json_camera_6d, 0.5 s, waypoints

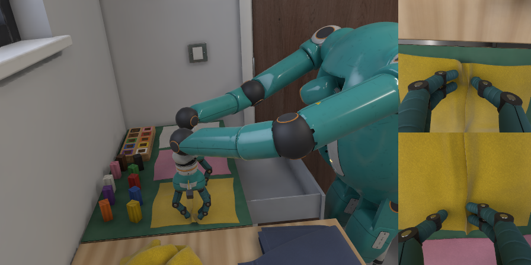R -19 169 1088, 8 91 42, -100 8 2, 32, tips 0 -37 146, 12 11 147, -12 13 147. L -16 236 941, 11 90 41, -99 11 3, 21, tips 0 19 146, 12 -18 147, -12 -20 147. Base. Camera 1415, -10 -91 -41
{"right": {"position": [-0.019, 0.169, 1.088], "rotation": [0.018, 0.416, -0.909, -0.997, 0.079, 0.016], "gripper": 0.032, "thumb": [0.000, -0.037, 0.146], "index": [0.012, 0.011, 0.147], "middle": [-0.012, 0.013, 0.147]}, "left": {"position": [-0.016, 0.236, 0.941], "rotation": [0.018, 0.413, -0.910, -0.994, 0.106, 0.028], "gripper": 0.021, "thumb": [0.000, 0.019, 0.146], "index": [0.012, -0.018, 0.147], "middle": [-0.012, -0.020, 0.147]}, "base": [0.000, 0.000, 0.000]}

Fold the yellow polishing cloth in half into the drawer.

{"right": {"position": [-0.018, 0.173, 1.090], "rotation": [0.017, 0.415, -0.909, -0.997, 0.077, 0.017], "gripper": 0.005, "thumb": [0.000, -0.020, 0.142], "index": [0.012, -0.004, 0.141], "middle": [-0.012, 0.001, 0.141]}, "left": {"position": [-0.014, 0.240, 0.942], "rotation": [0.019, 0.412, -0.911, -0.993, 0.114, 0.031], "gripper": 0.016, "thumb": [0.000, 0.020, 0.146], "index": [0.012, -0.009, 0.147], "middle": [-0.012, -0.018, 0.147]}, "base": [0.000, 0.000, 0.000]}
